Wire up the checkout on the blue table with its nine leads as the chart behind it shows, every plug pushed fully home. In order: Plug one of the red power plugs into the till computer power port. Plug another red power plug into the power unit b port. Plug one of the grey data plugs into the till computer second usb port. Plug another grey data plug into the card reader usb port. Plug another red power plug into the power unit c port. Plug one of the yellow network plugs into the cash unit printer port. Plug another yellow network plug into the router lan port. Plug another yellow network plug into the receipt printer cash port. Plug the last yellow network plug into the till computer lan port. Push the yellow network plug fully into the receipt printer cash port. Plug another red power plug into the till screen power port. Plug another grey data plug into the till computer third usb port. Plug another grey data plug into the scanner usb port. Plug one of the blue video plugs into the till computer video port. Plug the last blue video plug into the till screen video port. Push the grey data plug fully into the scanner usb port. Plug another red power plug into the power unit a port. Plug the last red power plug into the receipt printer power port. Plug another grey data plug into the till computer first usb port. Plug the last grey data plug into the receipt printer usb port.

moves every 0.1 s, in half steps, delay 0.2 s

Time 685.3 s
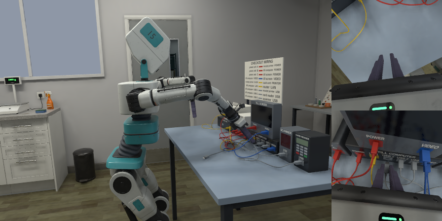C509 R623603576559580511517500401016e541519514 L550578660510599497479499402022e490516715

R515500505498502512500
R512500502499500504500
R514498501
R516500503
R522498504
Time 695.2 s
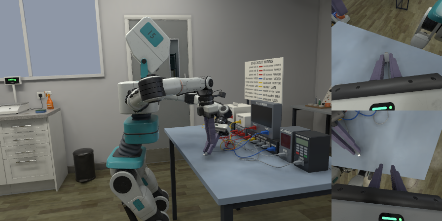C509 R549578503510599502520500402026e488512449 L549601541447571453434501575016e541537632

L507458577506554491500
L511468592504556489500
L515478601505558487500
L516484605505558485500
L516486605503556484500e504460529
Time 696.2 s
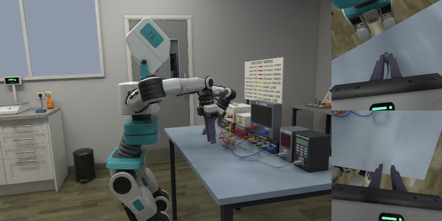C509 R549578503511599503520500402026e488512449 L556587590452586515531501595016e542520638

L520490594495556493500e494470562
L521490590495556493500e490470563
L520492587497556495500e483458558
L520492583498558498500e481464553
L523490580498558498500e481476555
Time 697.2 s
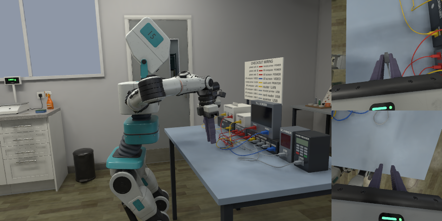C509 R549578503510599503520500402026e488512449 L567582637494590543599500515016e533506671

L526492554511552498500
L516494532506532499500
hold
hold
L500500500500500500500
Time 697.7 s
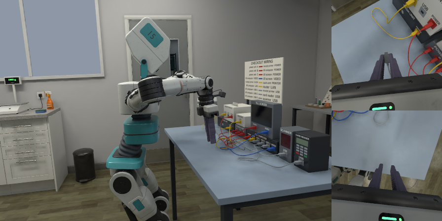C509 R549578503511599502520500402026e488512449 L572581648510587548598500478016e528505679

hold
L501500504500504498500
L512498521505524497500e486490518
L524494541511544496500
L531492551513554494500
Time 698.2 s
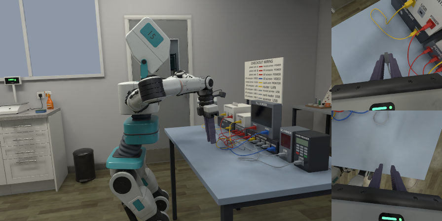C509 R549578503510599503520500402026e488512449 L573581650515586548596500471016e527504681

L533492549512556492500
L536492546512556490500
L539490542510556490500
L541492541510556490500
L544494537509556487500
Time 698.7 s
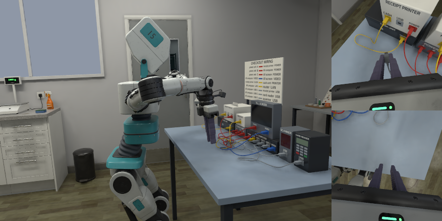C509 R549578503510599503520500402026e488512449 L581579662543579543571500430016e517504694

L549496530504554489500e429544561
L554500525504550491500
L557504521504542493500
L556506515501534494500
L557510511498518498500
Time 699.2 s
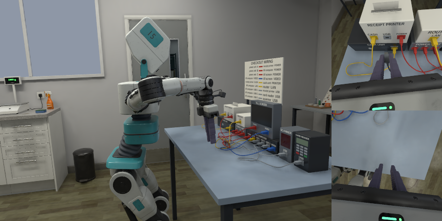C509 R549578503511599503520500402026e488512449 L596578672567572518526500403016e498514711

L553514510
L536508505500500500500
hold
hold
hold
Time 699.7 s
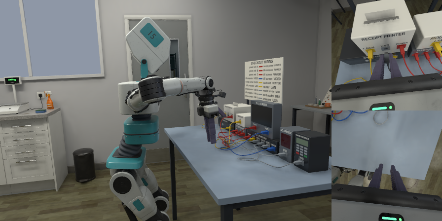C509 R549578503510599502520500402026e488512449 L607580674569571512518499402016e501515710

L507500504
L515500505502502500500
L518500503
L514498503
L512498502
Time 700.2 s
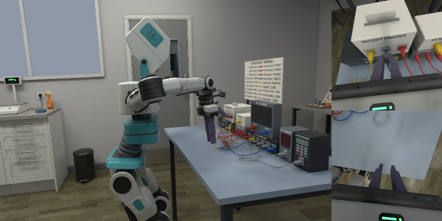C509 R549578503511599502520500402026e488512450 L609580675569571512517500401016e502515709

L518500503
L526500505
L533500507
L535500507
L533500507
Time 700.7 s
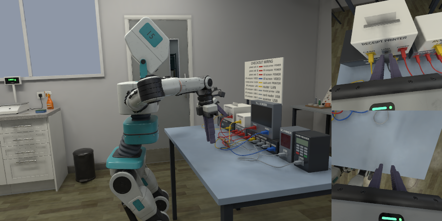C509 R549578503511599503521500402026e488512450 L610580675567573512517500401016e504514708

L524502505
L516502503
L514500503
hold
hold
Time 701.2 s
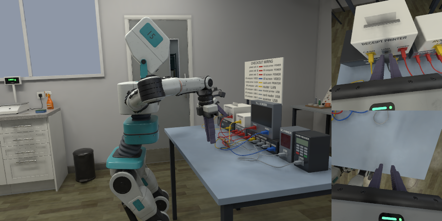C509 R549578503511599502520500402026e488512449 L610580675568572512517500401016e504515708

hold
L506500501
L496500499
L488500498
L480502496
L486500497
hold
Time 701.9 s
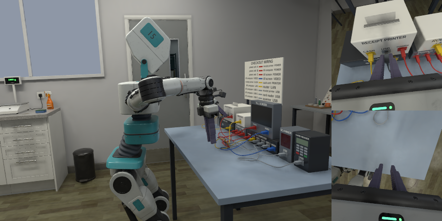C509 R549578503510599502520500402026e488512449 L609580675569571512517500401016e502515709

hold
L508498502500500502500
L514496503501500504500e512486490
L514498501e512486490
L514498503
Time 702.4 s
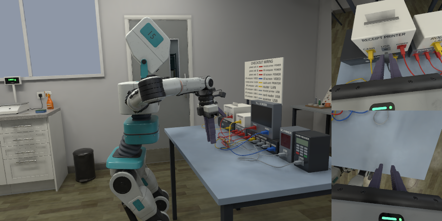C509 R549578503511599502520500402026e488512449 L607580674569571512517500401016e501515709

L512502502
L516502503
L524502505
L531502506
L529506508
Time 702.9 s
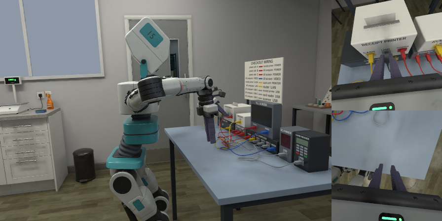C509 R549578503511599503520500402026e488512450 L610579675567573512517501401016e504513707

L515504505
L506504503
L498504502
L496504501
hold
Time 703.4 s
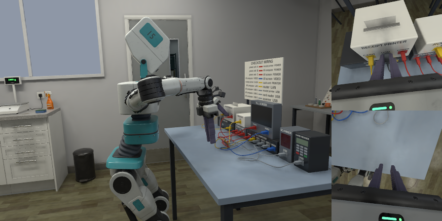C509 R549578503511599502520500402026e488512449 L612579675568572512517501401016e505514707

hold
L496504501500500502510
hold
hold
L496504501
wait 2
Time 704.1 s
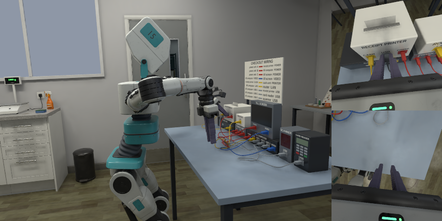C509 R549578503510599502520500402026e488512449 L612579675569571512516501401016e504514707

L490486498
L471466494
L447452490499502506500
L429450486497510518500
L418462482497516528534
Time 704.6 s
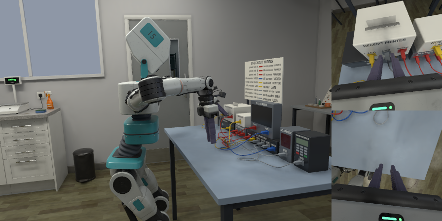C509 R549578503510599502520500402026e488512450 L607575674568572512517501401026e499513710

L407476478498518532500e467488512
L399490474497518534500e469490510
L397500474499518535500
L395508473501520535500
L395508475501520535500
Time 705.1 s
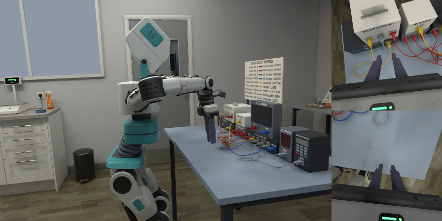C509 R549578503510599503520500402026e488512449 L582567668548588501502500400055e490511714

L395510475501518535500
L399518476503518535500e496492499
L418532482504516531500
L449548490504512523500
L473546495501508516500
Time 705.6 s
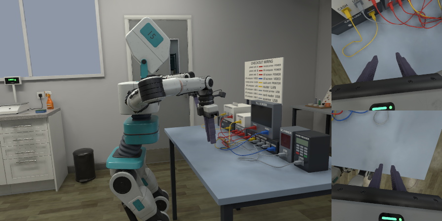C509 R549578503510599502520500402026e488512449 L557570662522597497486500401060e487511715

L490522498500504508500
L498504500
hold
hold
hold
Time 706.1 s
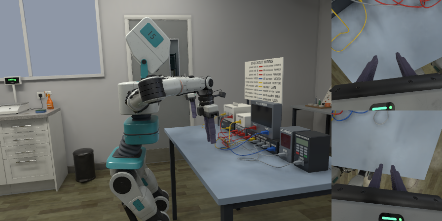C509 R549578503511599502520500402026e488512450 L550578660510599497479499402060e489512714

hold
hold
hold
hold
hold
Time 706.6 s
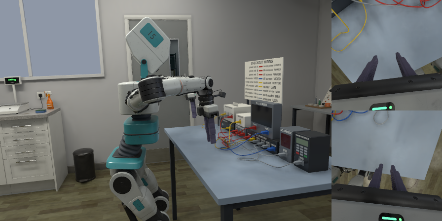C509 R549578503511599502520500402026e488512450 L550578660510599497479499402060e489512714

hold
hold
hold
hold
hold
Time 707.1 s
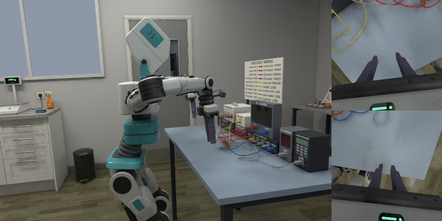C509 R549578503511599502520500402026e488512450 L550578660510599497479499402060e489512714

done
